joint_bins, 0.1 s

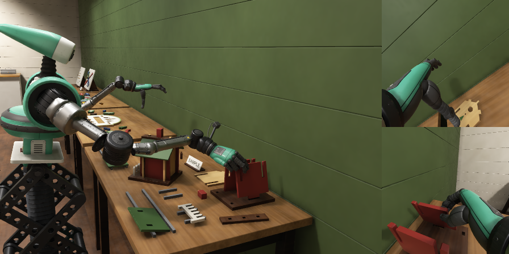R joints 56 43 -47 68 -6 -70 124, 697 -487 135, 67 -21 -71, 1 -96 30, 5, tips 14 37 124, 23 57 125, 5 57 125, -10 43 56, -22 42 51. L joints 34 48 -8 116 39 -60 20, 599 278 297, 54 -8 -84, -83 12 -55, 96, tips 15 32 111, 21 -125 111, 4 -126 112, -12 -126 109, -30 -122 88. Torso joints 260. Base. Camera -7 -1483 576, 42 88 -23, 90 -43 2

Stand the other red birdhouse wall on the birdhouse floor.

128 128 128 127 128 129 129 0 128 128 128 128 128 128 128 128 128 128 128 128 128 128 128 128 128 128 128 128 128 128 255 128 128 128 128 128 128 128 128 128 128 128 128 128 128 128 128 128 128 128
